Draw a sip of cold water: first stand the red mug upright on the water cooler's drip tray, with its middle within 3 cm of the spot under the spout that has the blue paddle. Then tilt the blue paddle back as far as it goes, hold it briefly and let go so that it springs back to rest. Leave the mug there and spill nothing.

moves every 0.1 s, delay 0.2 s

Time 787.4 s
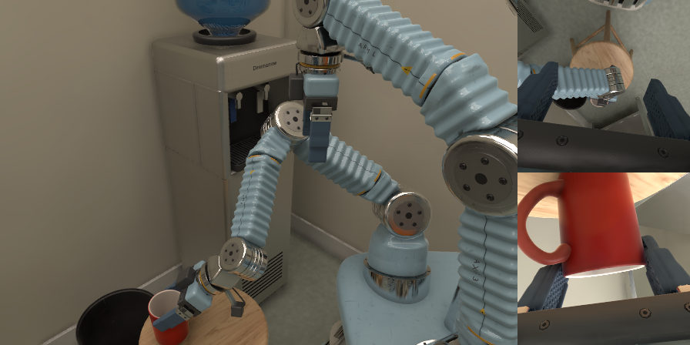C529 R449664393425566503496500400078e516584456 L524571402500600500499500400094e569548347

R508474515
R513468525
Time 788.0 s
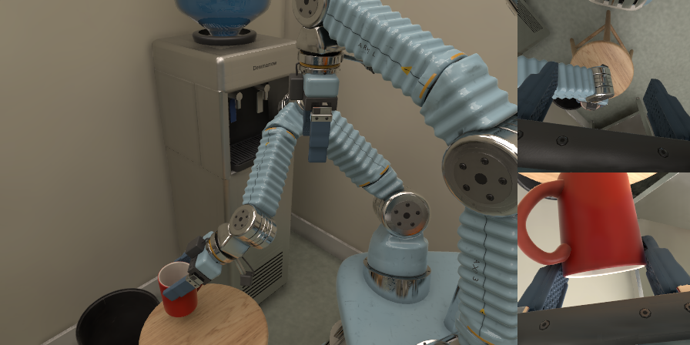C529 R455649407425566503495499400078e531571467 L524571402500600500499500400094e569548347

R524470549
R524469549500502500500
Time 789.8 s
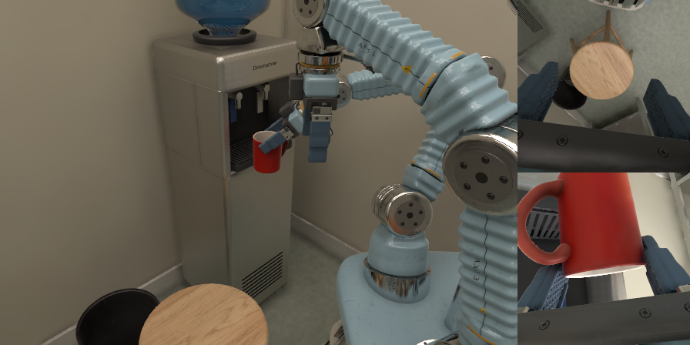C529 R506606489425565509488500401078e629563472 L524571402500600500499500400094e569548347

R514491516
R507494507
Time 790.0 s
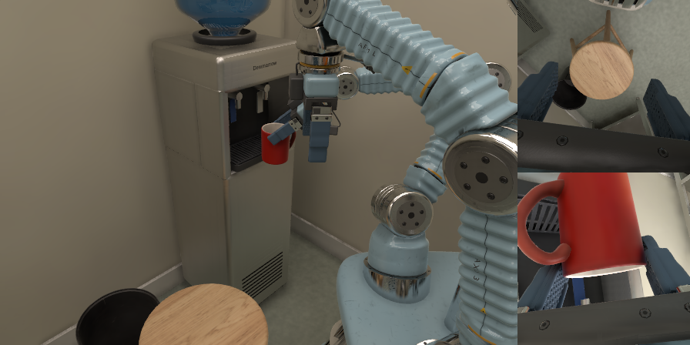C529 R511604494425565510487500401078e634567474 L524571402500600500499500400094e569548347

hold
hold
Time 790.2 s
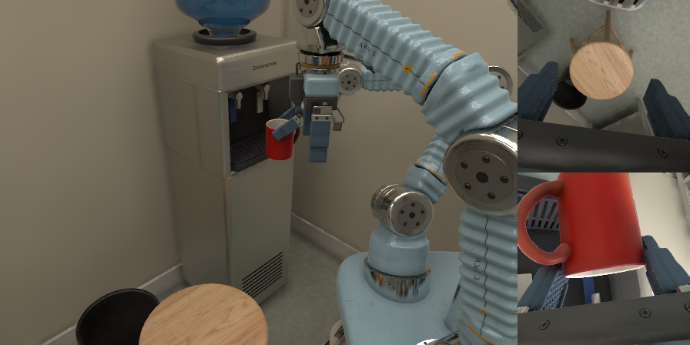C529 R512603496425565510486500401078e635568475 L524571402500600500499500400094e569547347

hold
hold
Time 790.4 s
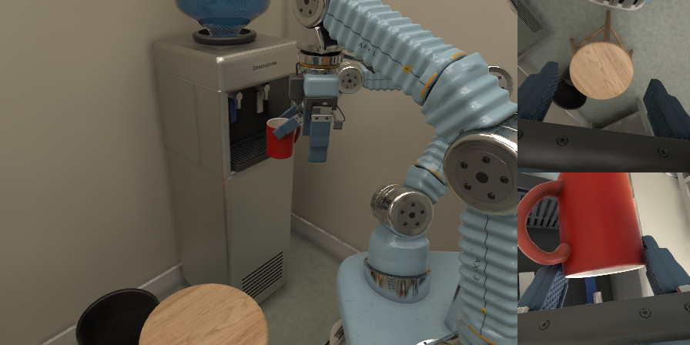C529 R512603496425565510486500401078e635568475 L524571402500600500499500400094e569547347

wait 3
R497498500
R492498501
R484499503
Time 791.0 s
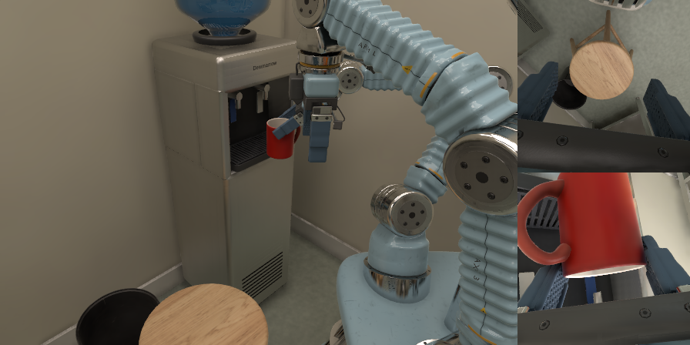C529 R512603497425565510486500401078e634567475 L524571402500600500499500400094e569547347

R478500505
R472501507501501500500
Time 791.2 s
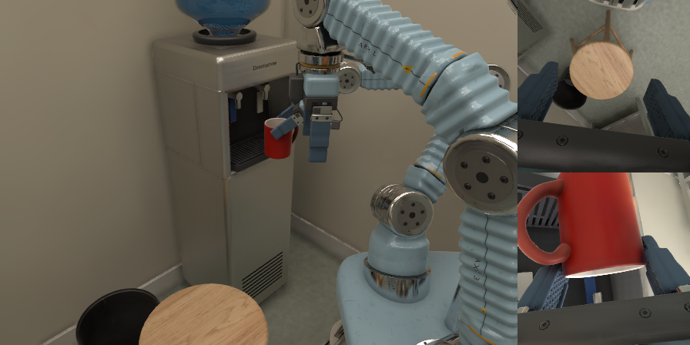C529 R509603497425566510486500401078e632566476 L524571402500600500499500400094e569547347

R469501508
R469501508
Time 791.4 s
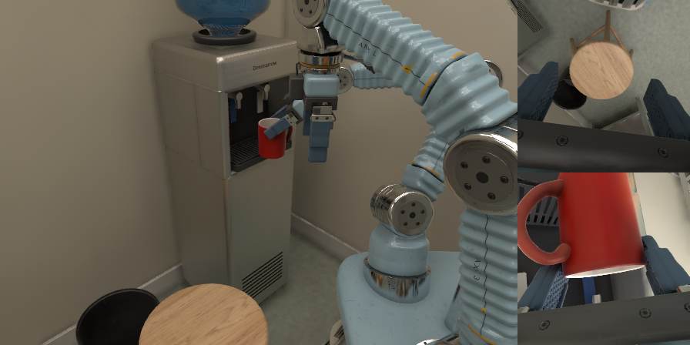C529 R504604499425566510486500401078e626563477 L524571402500600500499500400094e569547347

R471500508
R476500507
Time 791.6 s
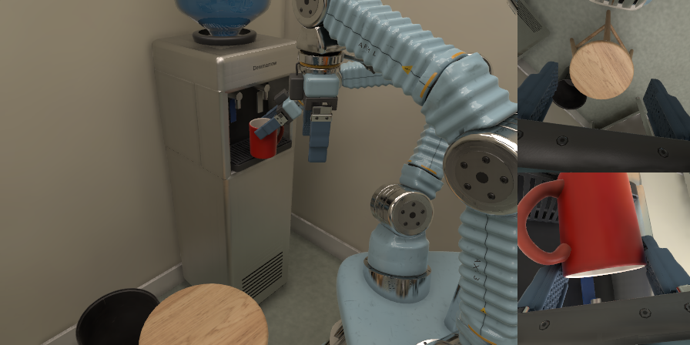C529 R497605500426566511486500401078e619560478 L524571402500600500499500400094e569547347

R479499506
R484499505
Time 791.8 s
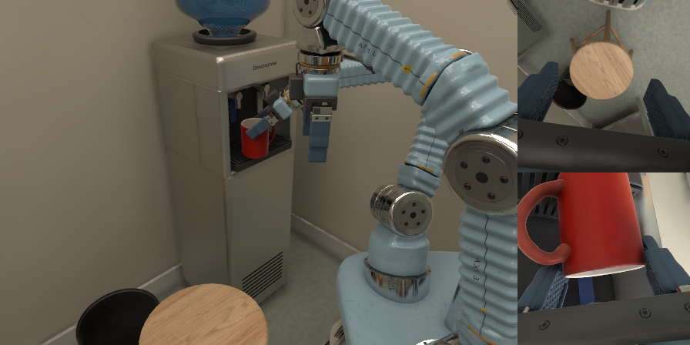C529 R492605502426566511486500401078e613558479 L524571402500600500499500400094e569547347

R487500504
R491501502
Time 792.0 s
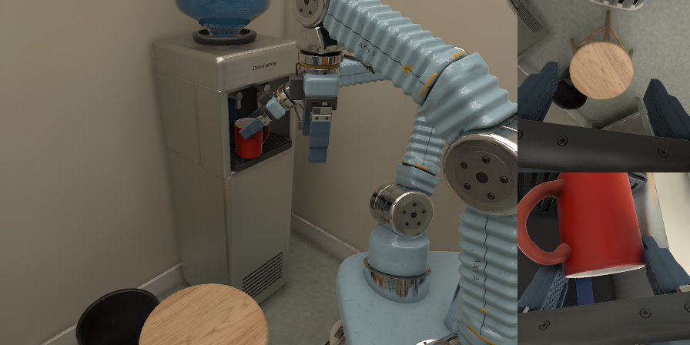C529 R487606503425566511486500401078e609557479 L524571402500600500499500400094e569547347

R494501501
R498500500
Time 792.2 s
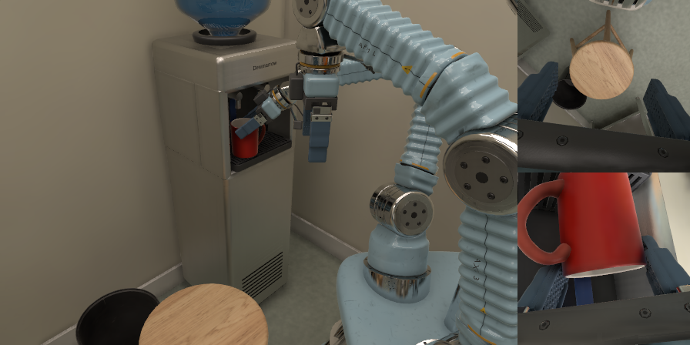C529 R486606504425566511486500401078e607556479 L524571402500600500499500400094e569547347

R500500500
hold
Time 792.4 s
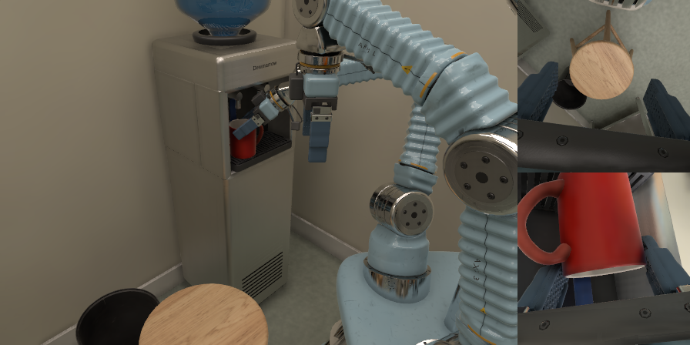C529 R485607504425566511486500401078e606556479 L524571402500600500499500400094e569547347

hold
hold
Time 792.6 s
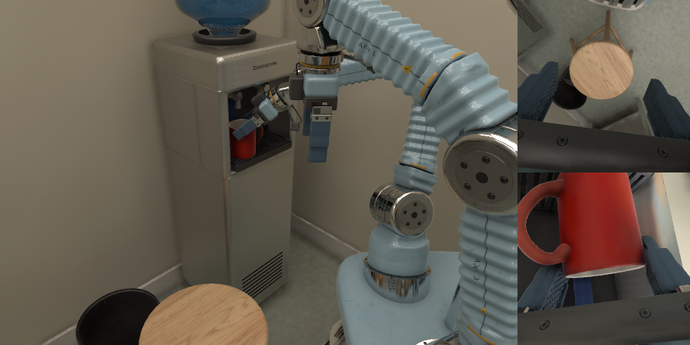C529 R485607504425566511486500401078e606556480 L524571402500600500499500400094e569547347

R501499499500500500511
hold
hold
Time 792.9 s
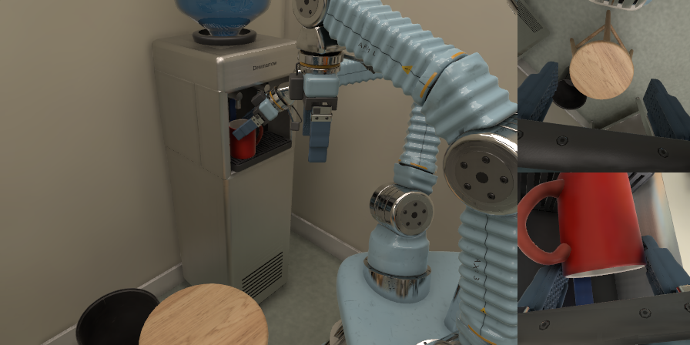C529 R485607504425566511486500401078e606556480 L524571402500600500499500400094e569547347

hold
R502497499
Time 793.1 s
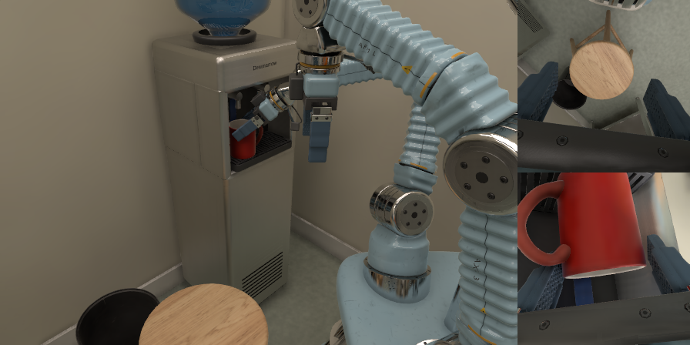C529 R485607504425566511486500401089e606556480 L524571402500600500499500400094e569547347

R505494498
R511489498
R517484497
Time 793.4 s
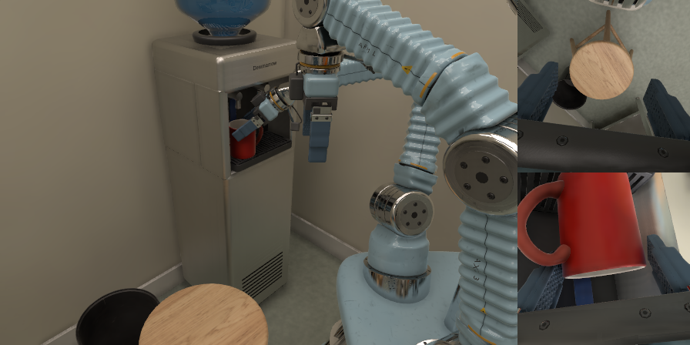C529 R486607504425566511486500401089e607556479 L524571402500600500499500400094e569547347

R519481497501500503500
R518481496501500506500
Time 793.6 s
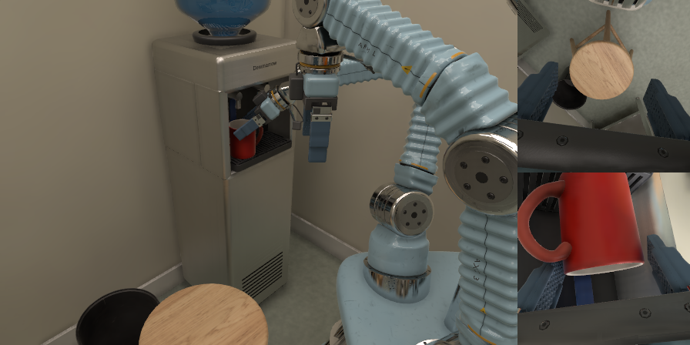C529 R488605503425566511486500401089e610557479 L524571402500600500499500400094e569547347

R513483497501499510496
R508486499502499514500
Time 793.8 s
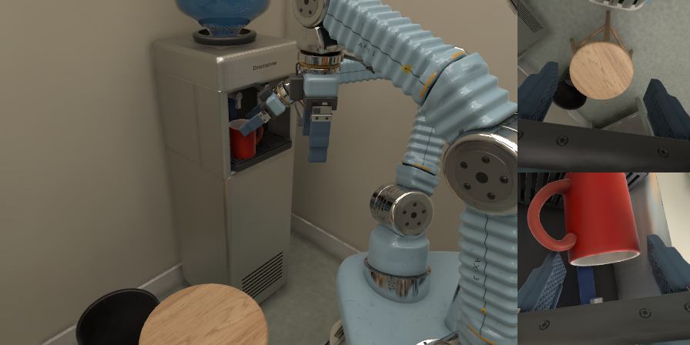C529 R491602503424564511485500401089e615559479 L524571402500600500499500400094e569547347

R503490501503499518488
R500492500503499520500
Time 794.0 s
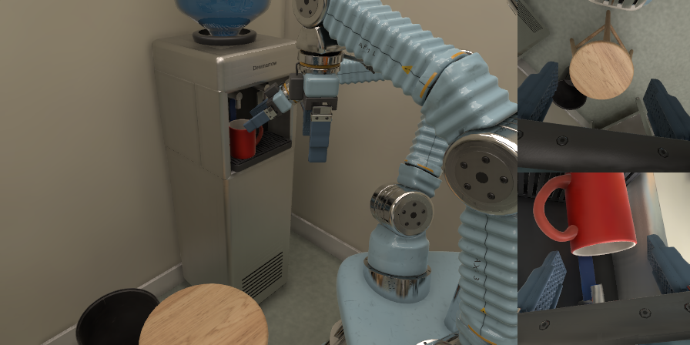C529 R494599503419558511486500401086e620561479 L524571402500600500499500400094e569547347

R499493500503498520489
R499493500503498518500
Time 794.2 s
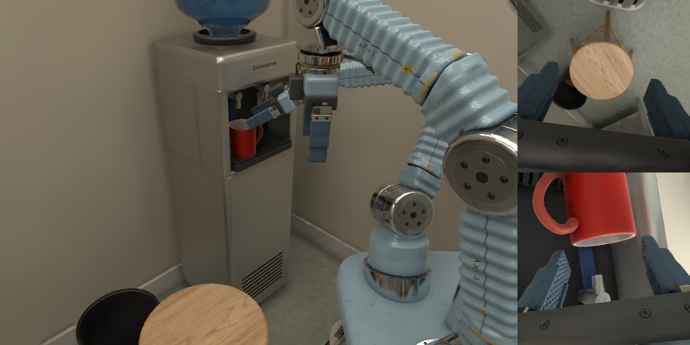C529 R494597503413547512487500401073e624563479 L524571402500600500499500400094e569547347

R500494500502499515488
R500496499501499510500
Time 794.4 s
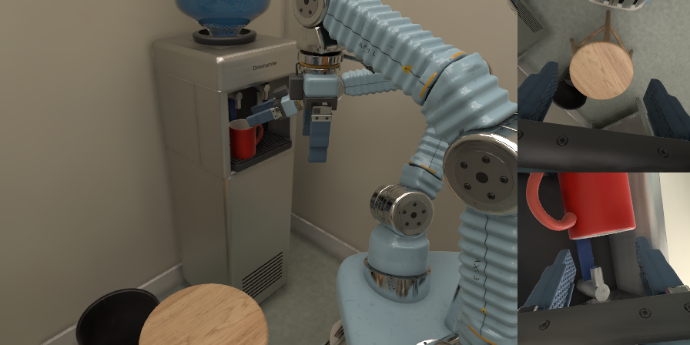C529 R493596503407535511488500401062e626565481 L524571402500600500499500400094e569547347

R500497499501500506500
hold
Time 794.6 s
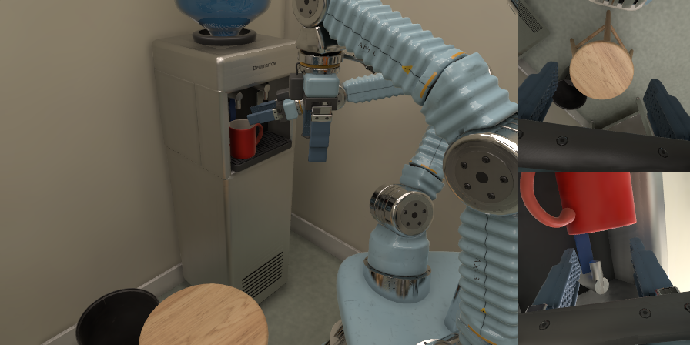C529 R493595503404526511488500401050e627567482 L524571402500600500499500400094e569547347

R501498499
hold
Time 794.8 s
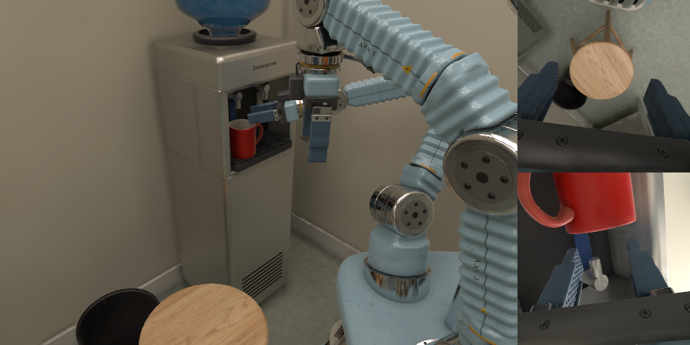C529 R493595503403523511488500401050e627566482 L524571402500600500499500400094e569547347

hold
R497499500
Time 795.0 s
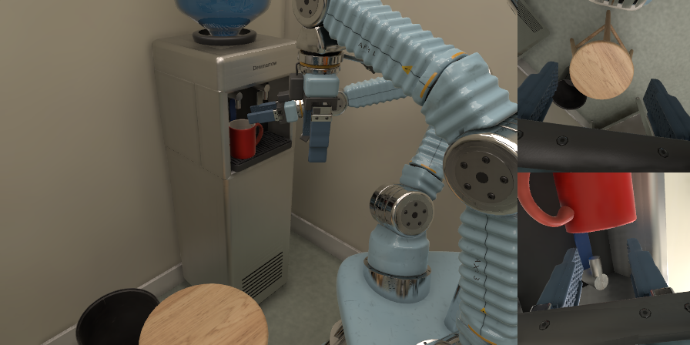C529 R493595503403522511488500401050e627566482 L524571402500600500499500400094e569547347

R494501500
R488502501
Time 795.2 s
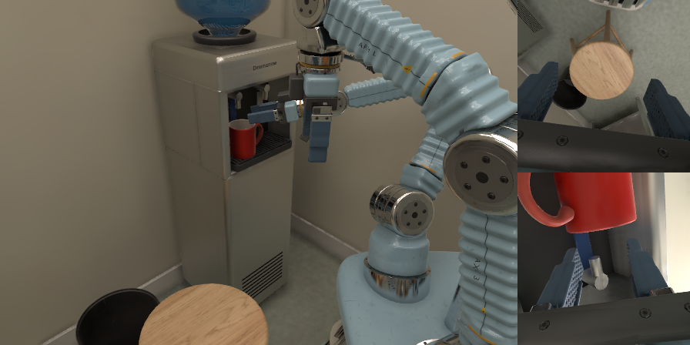C529 R493595503403522511488500401050e627566482 L524571402500600500499500400094e569547347

R484503502
R480503502
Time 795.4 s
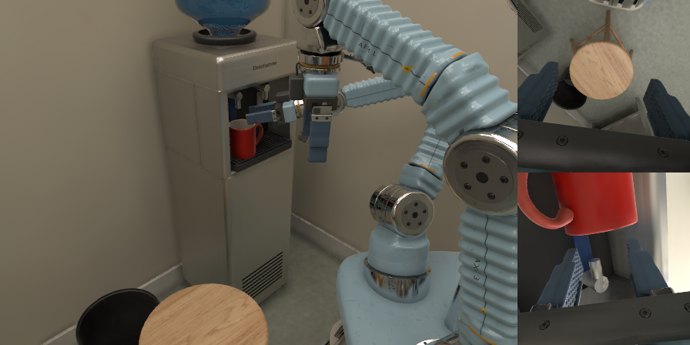C529 R491596504403523511488500401050e624565483 L524571402500600500499500400094e569547347

R481502502
R484500502
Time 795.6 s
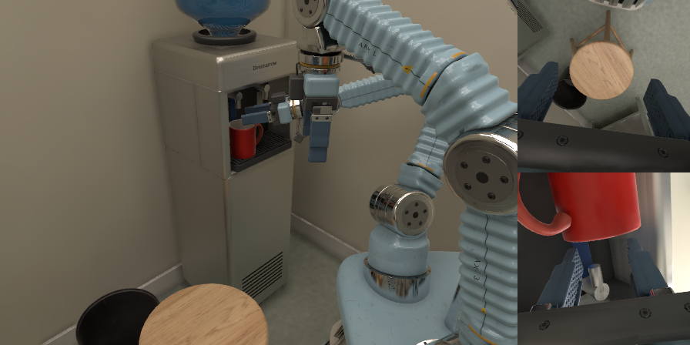C529 R487597504403523511488500401050e620563484 L524571402500600500499500400094e569547347

R488499503500500500500
R491498504
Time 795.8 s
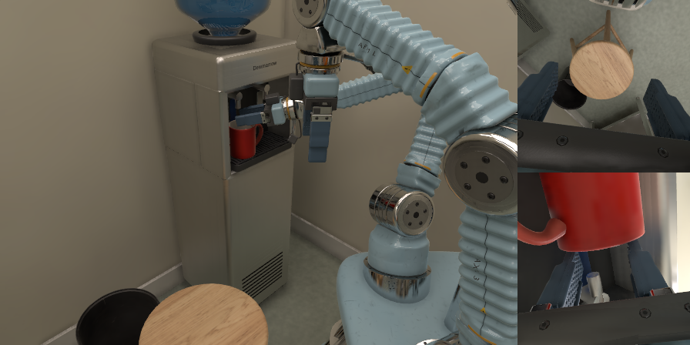C529 R483598505403523511488500401050e616562484 L524571402500600500499500400094e569547347

R493498505
R493498505
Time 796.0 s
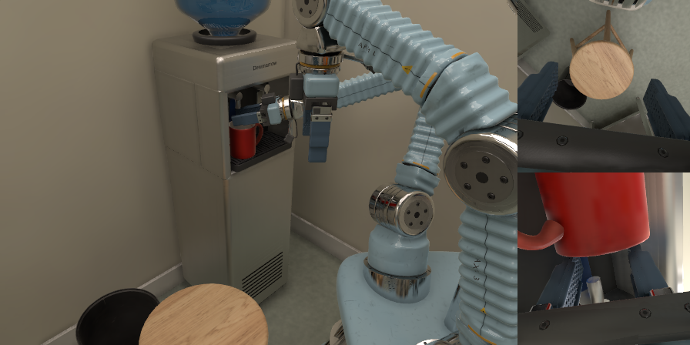C529 R481598506403523511488500401050e614562485 L524571402500600500499500400094e569547347

R493498505
R493498504
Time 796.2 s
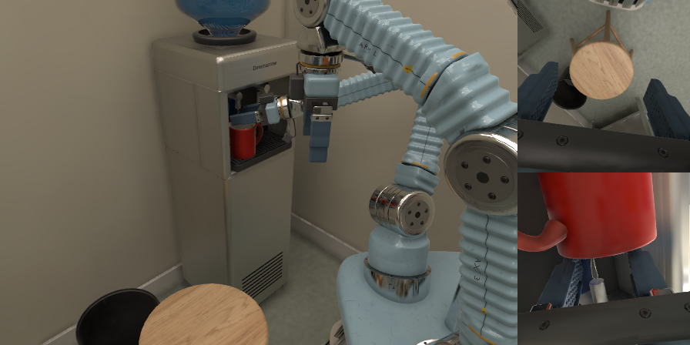C529 R480597507403523512488500401049e613562486 L524571402500600500499500400094e569547347

R494499504
R494499503
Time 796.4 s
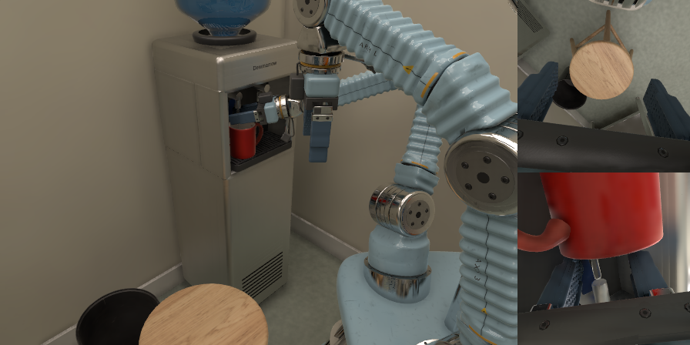C529 R480597507403522512488500401049e612562487 L524571402500600500499500400094e569547347

R494499503
hold
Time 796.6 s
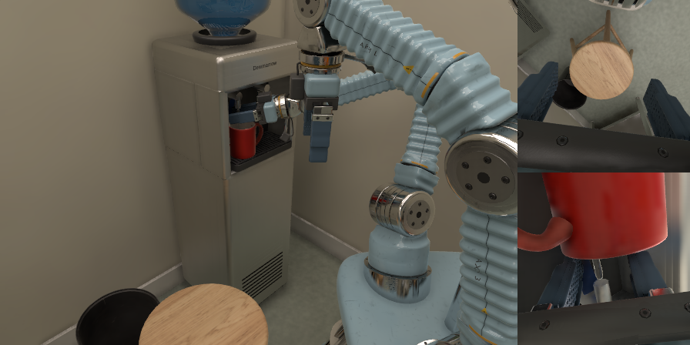C529 R479597508403522512488500401049e612562487 L524571402500600500499500400094e569547347

hold
hold
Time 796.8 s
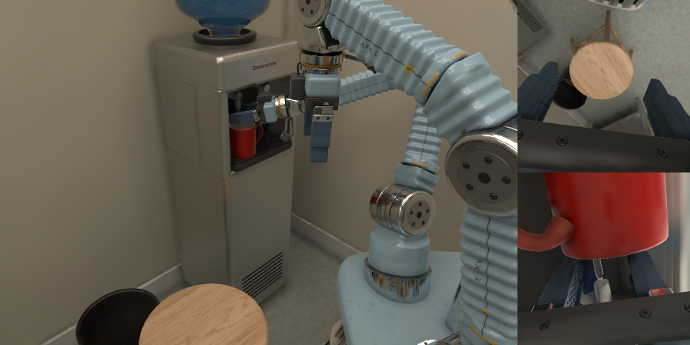C529 R479597508403522512488500401048e612562487 L525571402500600500499500400094e569547347

hold
hold
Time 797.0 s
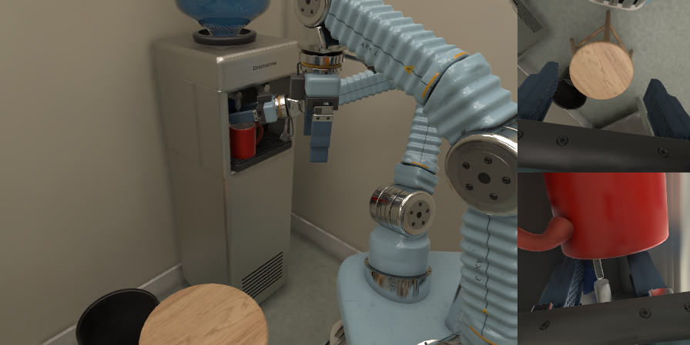C529 R479597508403522512488501401048e612562487 L525571402500600500499500400094e569547347

hold
hold
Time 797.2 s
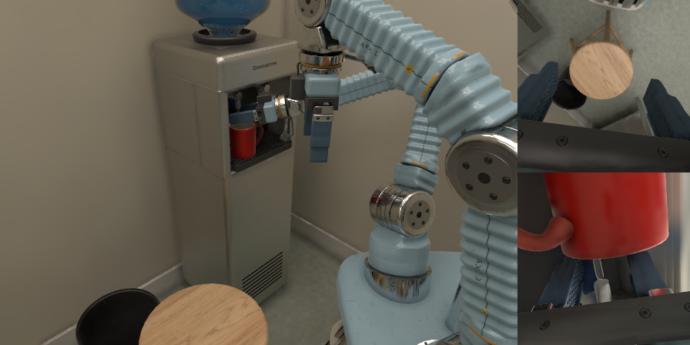C529 R479597508403522512488501401048e612562487 L525571402500600500499500400094e569547347

hold
hold
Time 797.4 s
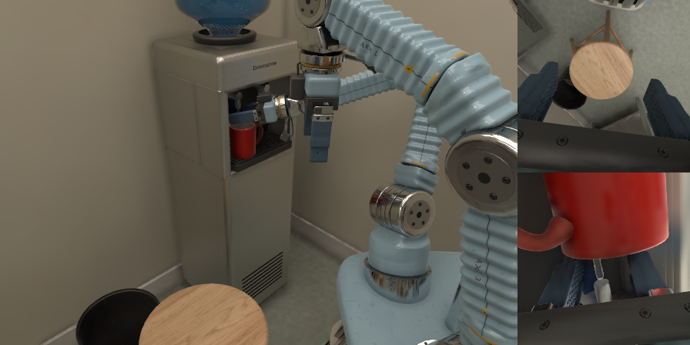C529 R479597508403522512488501401048e611562487 L525571402500600500499500400094e569547347

hold
hold
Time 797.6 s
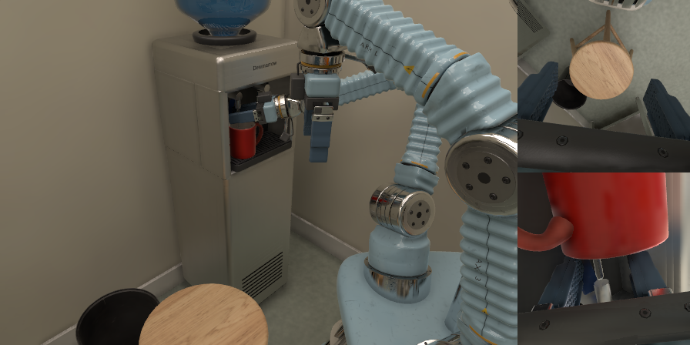C529 R479597508403522512488501401048e611562487 L525571402500600500499500400094e569547347

hold
R495499501
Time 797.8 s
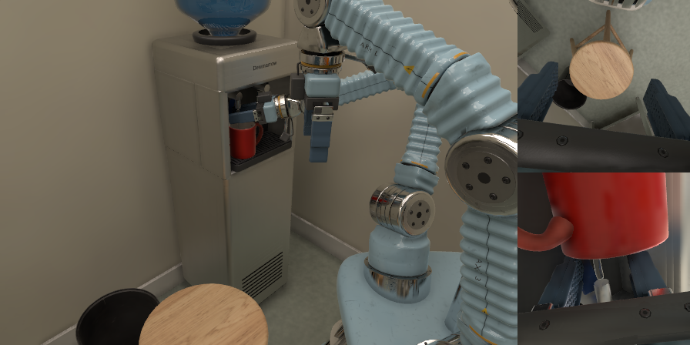C529 R479597508403522512488501401048e611562487 L525571402500600500499500400094e569547347

R497499500
R500499497
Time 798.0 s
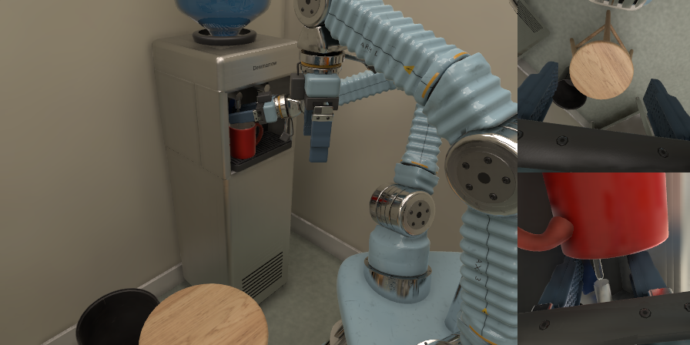C529 R479597508403522512488501401048e611562487 L524571402500600500499500400094e569547347

R504499494 L500499500
R509498492
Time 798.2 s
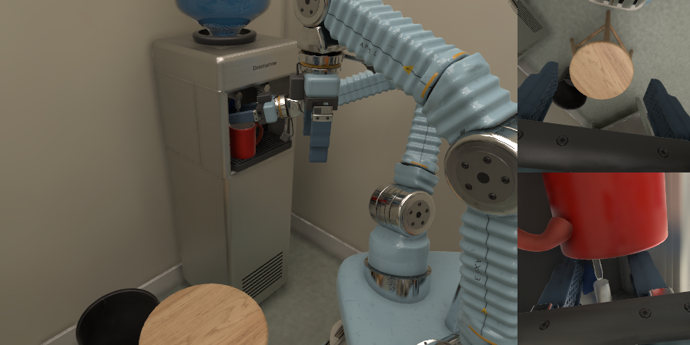C529 R480597507403522512488500401049e612562486 L524571402500600500499500400094e569547347

R514497491
R522495491
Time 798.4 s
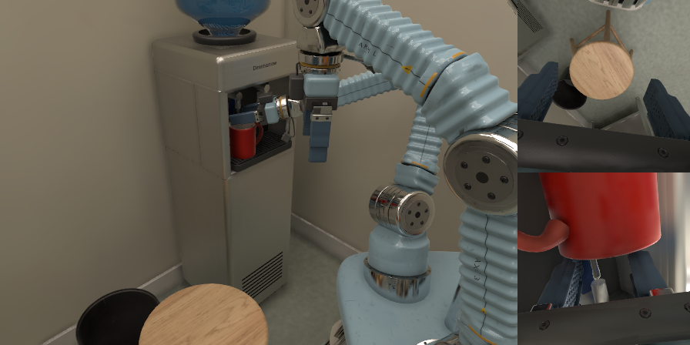C529 R482598505403523511488500401049e614562485 L524571402500600500499500400094e569547347

R530494492
R535492492500499498500
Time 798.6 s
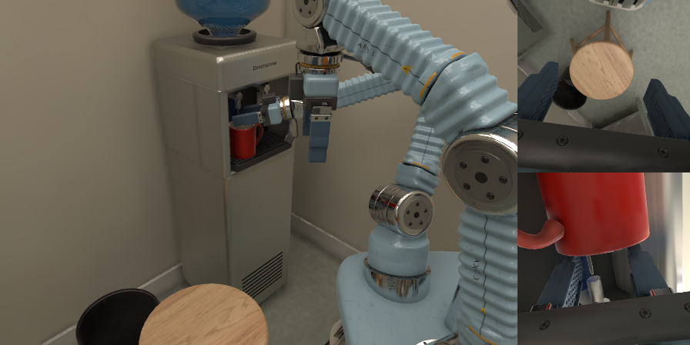C529 R486597504403523511488500401050e618563484 L524571402500600500499500400094e569547347

R538491493499499495505
R540491494499500492500
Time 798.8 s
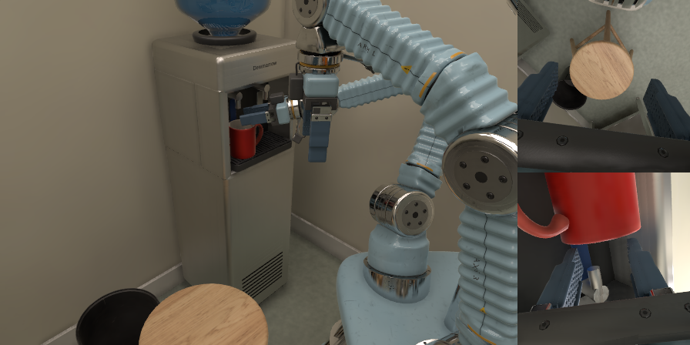C529 R491596503403523511489500401050e625565482 L524571402500600500499500400094e569547347

R540491494499500489514
R540491494498500487500
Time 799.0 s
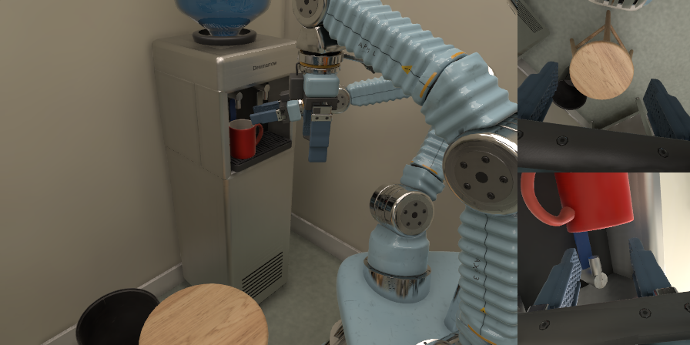C529 R499595502405528511489500401055e633569480 L524571402500600500499500400094e569547347

R539490494498500486513e525520494
R536491495498500487500e520516494
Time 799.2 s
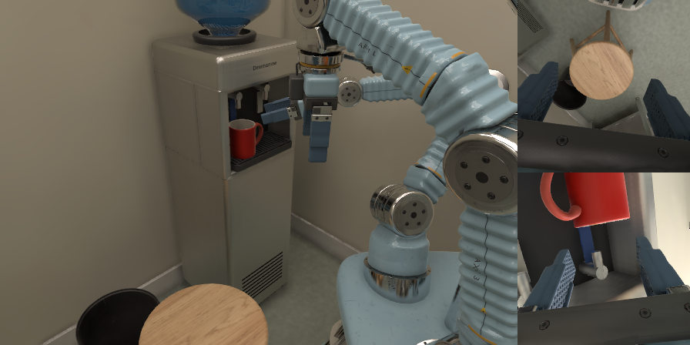C529 R507593501407536511489500401068e639573478 L524571402500600500499500400094e569547347

R531492496499500489513
R523494497499500492500
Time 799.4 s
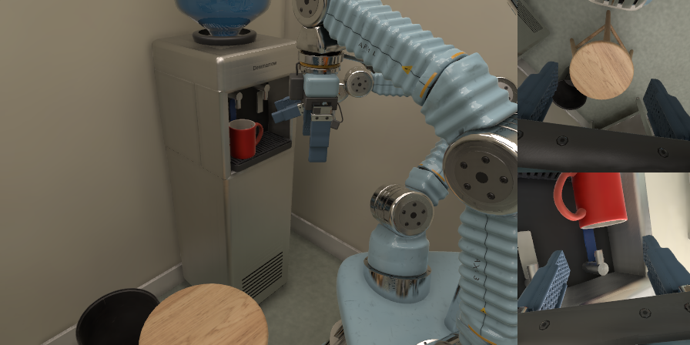C529 R516591500412546510488500401087e644577477 L524571402500600500499500400094e569548347

R515495497499499495500
R508497498499499497500
